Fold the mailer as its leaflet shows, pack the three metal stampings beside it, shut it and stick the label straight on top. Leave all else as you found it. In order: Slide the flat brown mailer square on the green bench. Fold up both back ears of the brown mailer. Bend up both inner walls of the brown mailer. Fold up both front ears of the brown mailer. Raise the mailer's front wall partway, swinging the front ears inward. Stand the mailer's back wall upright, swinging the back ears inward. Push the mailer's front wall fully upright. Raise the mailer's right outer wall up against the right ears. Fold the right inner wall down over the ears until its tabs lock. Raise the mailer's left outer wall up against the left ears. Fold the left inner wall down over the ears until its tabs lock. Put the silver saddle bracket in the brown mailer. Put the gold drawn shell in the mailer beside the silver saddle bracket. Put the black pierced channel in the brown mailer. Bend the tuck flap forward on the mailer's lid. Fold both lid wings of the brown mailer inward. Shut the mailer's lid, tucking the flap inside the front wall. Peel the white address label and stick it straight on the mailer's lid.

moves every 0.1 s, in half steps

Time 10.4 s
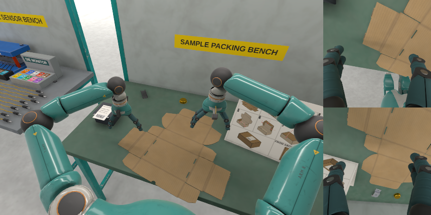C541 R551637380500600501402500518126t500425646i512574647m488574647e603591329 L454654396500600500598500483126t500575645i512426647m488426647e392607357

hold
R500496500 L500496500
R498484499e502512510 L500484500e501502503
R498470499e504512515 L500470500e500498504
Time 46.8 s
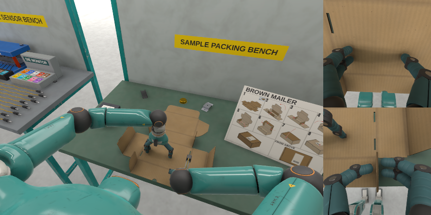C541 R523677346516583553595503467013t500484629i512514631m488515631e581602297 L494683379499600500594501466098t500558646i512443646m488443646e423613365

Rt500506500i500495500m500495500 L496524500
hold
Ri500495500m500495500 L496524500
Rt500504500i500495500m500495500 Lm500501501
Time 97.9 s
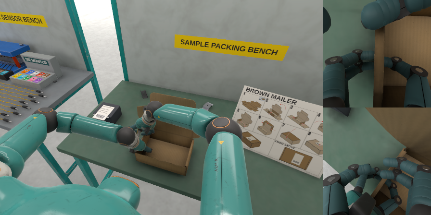C541 R471665397463588528592531524017t500481630i512518631m488512625e540591328 L473684384515591539594500465005t500512629i512489630m488489630e392613366

R498544495m500508506e496520503
R497542492m500510508e497518501
hold
Rm500513510
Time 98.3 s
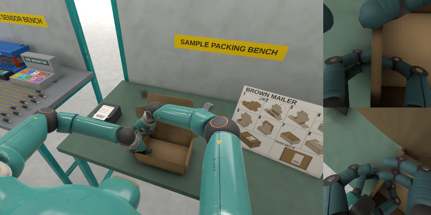C541 R471667397463589528592531524016t500481630i512518631m488510623e539590328 L472685384514591539594500465005t500512629i512489630m488489630e392614366

Rm500515511
Rt500500499m500516512
R497524492m500518513 Lt500499499i500502499m500501499
R496506494m500519514 L501496503t500500499i500501500m500501500
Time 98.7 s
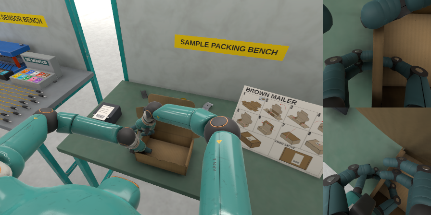C541 R471666396464589527592530524017t500481629i512518631m488513626e539590328 L472685384515591539594500465006t500512629i512489630m488489630e392614366

R493488496m500522514 Lt500502500i500499500m500499500
R489470504m500521512 L500494504t500503500i500497500m500497500
R491448509 Lt500504500i500495500m500495500
R496426509t500500501m500508503 L499496502t500505500i500495500m500494500
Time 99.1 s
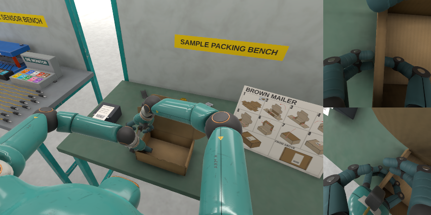C541 R469657397462589527592532524028t500481629i512518631m488533639e540587329 L473684385515591539594500465013t500516629i512486630m488486630e392613366

R517430497m500491495 L500498500i500496500
R551460483m500485492 L498498499
R579486472498502499500t500486501i500513500m500500492 L501498498
R589500464496506498500t500485501i500514500 L501496498
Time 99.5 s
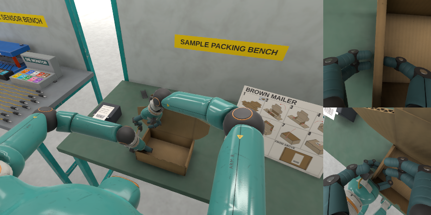C541 R479649394462588528592532523026t500478630i512520631m488523633e549580325 L473683384515591539594500465019t500519629i512483630m488483630e392613366

R587508456492510494500t500486501 L499494502
R578514454487516489500t500491500e548472470 L499494502
R575512457487522487500t500498500 L500494500
R571514455486526484500t500501499 L500488500
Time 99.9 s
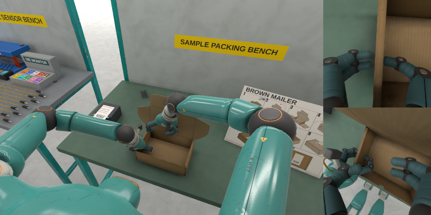C541 R499651383473593525596526507050t500465630i512532631m488532631e561574318 L472681385515591539594500465019t500519629i512483630m488482630e391612367

R572514453486530482500 L502480501e500480504
R571514455487530480500 L501474503
R571514455489530481500 L500466504496502500500
R571516455489530481500 L501460503487502498500
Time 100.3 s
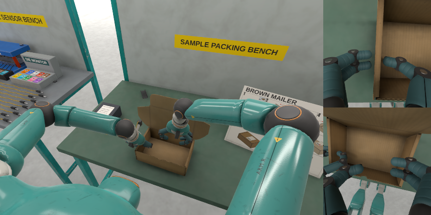C541 R512653375489597521598514487049t500466630i512532631m488532631e566568313 L473676385515591538593499464019t500519629i512483630m488482630e391607368

R571516455491530482500 L502456501479504498500
R571514455492530480500 L503452499470504497500
R555510465494524486500e509482487 L504460497475504497500
R527506482497512492500 L504480497
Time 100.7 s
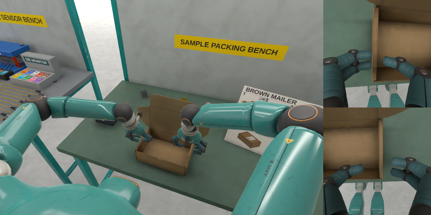C541 R527656365505599516594501465049t500466630i512532631m488532631e569564308 L474665384519596521592490463019t500519629i512483630m488482630e389601369

L500498500496500498500
R500502500498500499500 L500502500498500499500
hold
hold
hold
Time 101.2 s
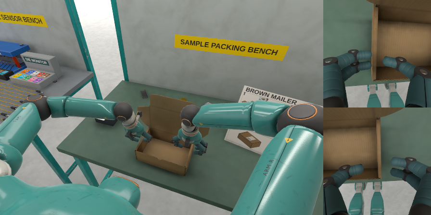C541 R528656365506599516594500465049t500466630i512532631m488532631e569564308 L474666384519596520592490463019t500519629i512483630m488482630e389601369

hold
L497502496
hold
L499502497
L500502500
hold
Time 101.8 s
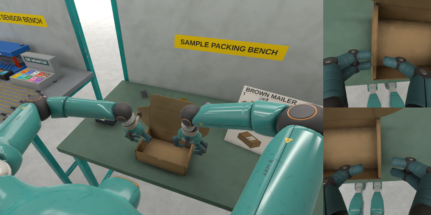C541 R528656365506599516594500465049t500466630i512532631m488532631e569564309 L473666384519596520592490463019t500519629i512483630m488482630e389601369

Ri500501501m500501501 Li500499500
R512482484t500498503i500503504m500503504 L483486498500498500500t500509501i500491500m500491500
R531456460497500501500 L456464494499496502500t500514502i500485501m500486501
R546436442 L432458489497492501500
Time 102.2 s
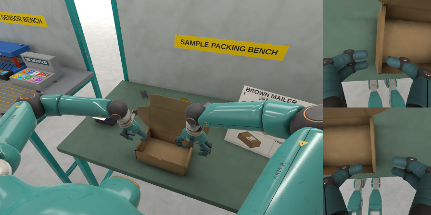C541 R532650359506599515594500465054t500464632i512535634m488535634e573561304 L467661383518596520593490465038t500528631i512473631m488474631e385598368

R549432437497498501500 L417472483496488503500t500508501i500492500m500492500
R548434439497498501500 L410486483494484504500
R548434439495500502500t500500501 L410488484493482505500
R548434439t500500501 L410488484495482506500t500500499
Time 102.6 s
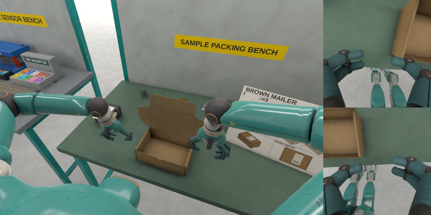C541 R542636346505599513594500465054t500464634i512535635m488535635e582554286 L448657380513597518597491476048t500534631i512468631m488468631e369593363

R548434439496500500500 L410486484496484504500
R549434437496500500500e525482410 L408486484496484504500e434458454
R548432439e522486410 L408486484496484504500t500500499
R548432439496500500500e516494410 L408486484495482506500
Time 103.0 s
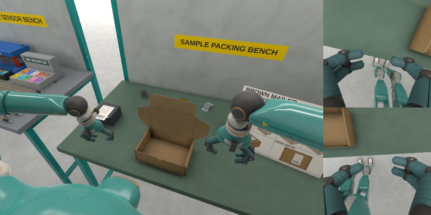C541 R551623334504599512594500465054t500464634i512535635m488535635e588550266 L431654377509598517599493487048t500533630i512468631m488468631e353584353

R548434439495500502500 L410488484495482506500
R549434442 L410486484496484504500
R549436442496498500500 L410488484496484504500
R548432439496498500500 L408486484497482505500
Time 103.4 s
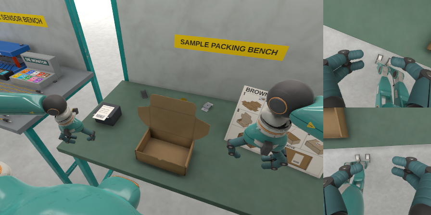C541 R563607319503600509594500466054t500464634i512535635m488535635e591552247 L408651373503599514600497502048t500533629i512468631m488468631e342575339

R548432439496500500500 L410488484497482505500
R536452455 L433490487497488505500
R517480479497500501500 L470496494
hold
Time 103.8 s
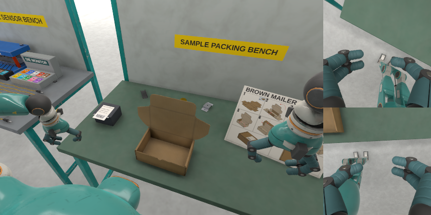C541 R569599311503600508594500466054t500464634i512535635m488535635e591555237 L397650370499599513600500509048t500533629i512468631m488468631e336567328

hold
hold
R498500499
hold
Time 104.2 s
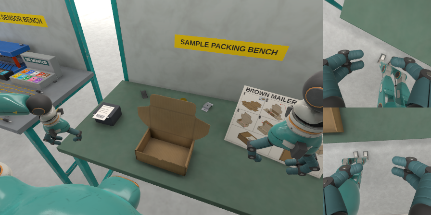C541 R569599311503600507594500466054t500464634i512535635m488535635e591555238 L397650370499599513600500509048t500533629i512468631m488468631e336567328

R497498501 L500498500
hold
hold
hold
B500500501
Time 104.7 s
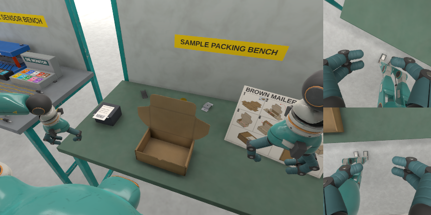C541 R568599311503600507594500466054t500464634i512535635m488535635e591555238 L397649370499599513600500509048t500533629i512468631m488468631e336567328

B502497506
B506492516
B510486528
B514481538
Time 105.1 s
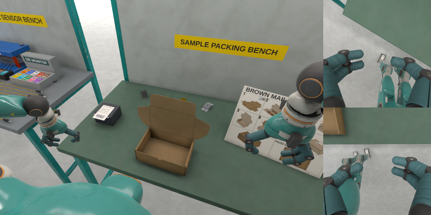C541 R570598319502600508596500472054t500464634i512535635m488535635e595555245 L395649368498599513599500515048t500533629i512468631m488468631e337567324

L504500502 B517477548
R502500501 B520474556
B523471563
B525468568
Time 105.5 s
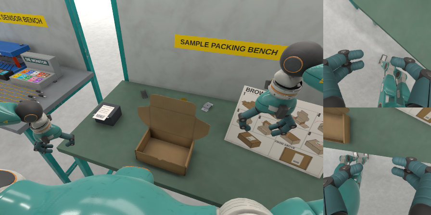C541 R572598342501600508599500489054t500464634i512535635m488535635e609555272 L392649360496599513595500531048t500533629i512468631m488468631e342567308

B526466572
B527465574
B528465575
B528465574
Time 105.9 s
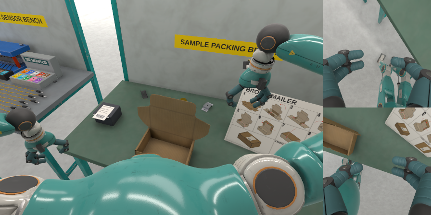C541 R570598372499600508599500511054t500464634i512535635m488535635e621555311 L390649350493599512586500552048t500533629i512468631m488468631e352567288

B526467571
B524469566
B522472560
B519475553
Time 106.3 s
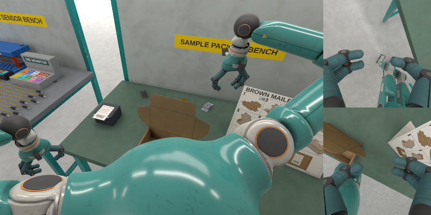C541 R562598397498600507595500530054t500464634i512535635m488535635e624555349 L390649341491599510574500567048t500533629i512468631m488468631e365567272

B515479544
B512484534
B508489524
B504494513
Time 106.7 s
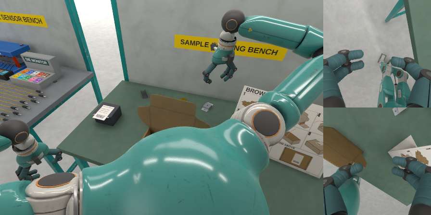C541 R557599408497600507592500538054t500464634i512535635m488535635e622555369 L390649337490599509568500573048t500533629i512468631m488468631e373567265

hold
hold
hold
hold
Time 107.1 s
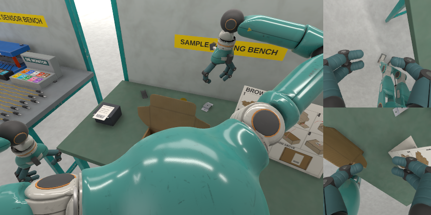C541 R556598409497600507592500539054t500464634i512535635m488535635e622555370 L390649336490599509567500574048t500533629i512468631m488468631e374567264

hold
R507532526500494500500
R515562552500488500500
R518576563498486499500
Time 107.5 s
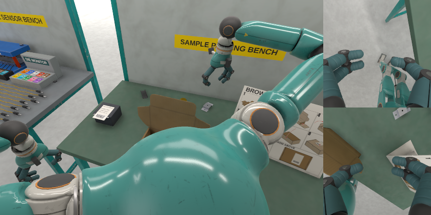C541 R558607416497600507590500544054t500464634i512535635m488535635e622556371 L390649336490599509567500574048t500533629i512468631m488468631e374567264

R517576564500486500500
R518576563500486500500
R518574563500486500500
R516574562500484500500
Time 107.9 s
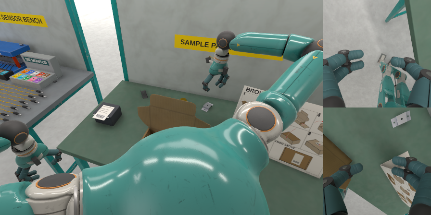C541 R562623429497600505585500553054t500464634i512535635m488535635e619558376 L390649336490599509567500574048t500533629i512468631m488468631e374567264

R516574562500484500500
R516574562500486500500e473508531
R516574562503486499500e468506533
R516572562503486499500e469516536
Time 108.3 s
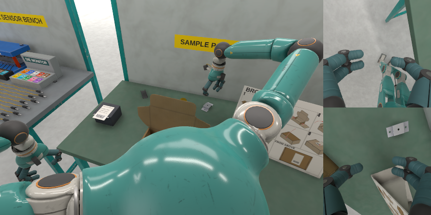C541 R566639443497600505578500563054t500464634i512535635m488535635e614560383 L390649337490599509567500574048t500533629i512468631m488468631e374567264

R516574562500486500500e467524540
R518576563500486500500
R518574563500486500500
R517574560500486500500
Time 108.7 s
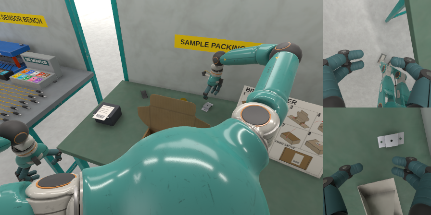C541 R570655456496600503571501570054t500464634i512535635m488535635e606566393 L390649337490599509567500574048t500533629i512468631m488468631e374567264

R515574561502486501500
R515574561502486501500
R515570556500486500500
R509542536
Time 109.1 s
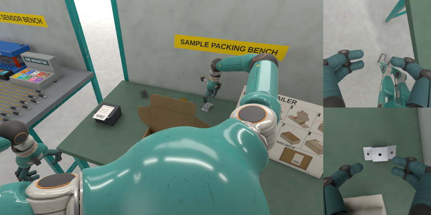C541 R573670468496600502564501577054t500464634i512535635m488535635e596579401 L390649337490599509567500574048t500533629i512468631m488468631e374567264

R505514513
hold
hold
R499530502
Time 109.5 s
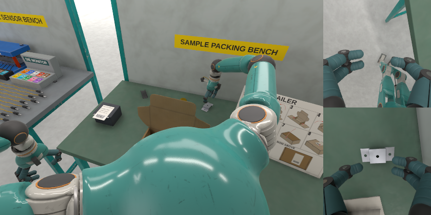C541 R573671469496600503564500577054t500464634i512535635m488535635e594581402 L390649336490599509567500574048t500533629i512468631m488468631e374567264

R497556505500498500500
R497562505500498500500
R498548504t500502497i500495496m500496496
R500538500t500505496m500495496
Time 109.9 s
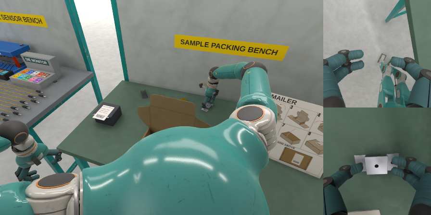C541 R573682470496600503563500578053t500465634i512534634m488534634e591589404 L390649337490599509567500574048t500533629i512468631m488468631e374567264

R501528498t500504496i500495497
R500516500i500497499m500497499
R499510502t500501499
R499506502t500501500
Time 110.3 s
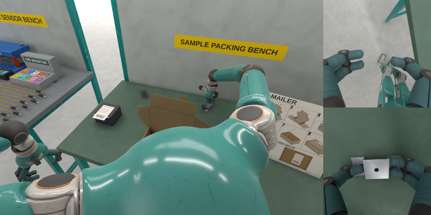C541 R573686470496600503563500578044t500468630i512529631m488530630e590592404 L390649337490599509567500574048t500533629i512468631m488468631e374567264

R500506500t500501501i500497498m500497499
Rt500506500i500493497m500494498
R499506497t500509499i500491497m500492498
Rt500509499m500492498
R501504498t500510496i500489497m500489497
Rt500511495i500489497
hold
